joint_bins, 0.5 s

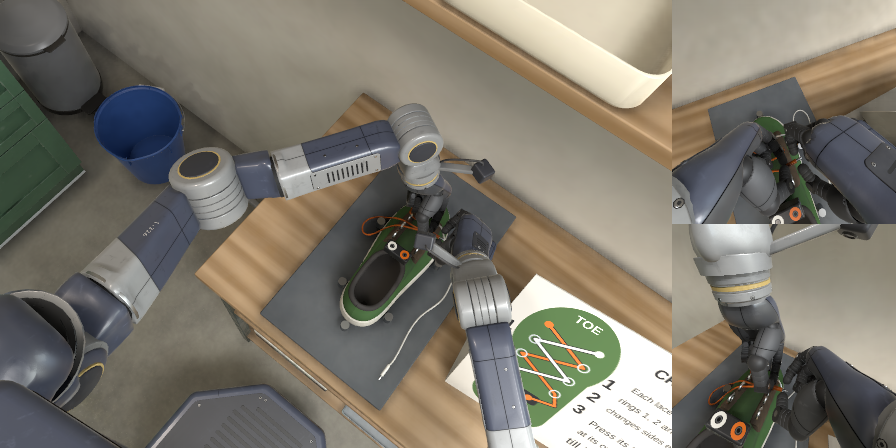R joints 34 64 -76 88 45 -58 55, 597 -45 137, 4 38 -93, 100 6 7, 5, tips 17 33 107, 18 61 108, 7 43 73, -10 41 64, -22 40 58. L joints 4 77 -65 44 75 -84 48, 592 -25 134, -53 -38 -76, -82 0 58, 0, tips 18 -37 106, 19 -53 108, 7 -45 64, -10 -42 57, -22 -42 52. Torso joints 565. Base. Camera 197 -62 1011, 32 18 -93, 62 -78 6

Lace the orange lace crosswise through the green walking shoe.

135 124 128 134 126 129 130 12 128 128 128 128 128 128 128 128 128 128 127 129 128 128 129 130 129 127 129 127 123 122 0 128 128 128 128 128 128 128 128 128 128 128 128 128 128 128 128 128 128 128
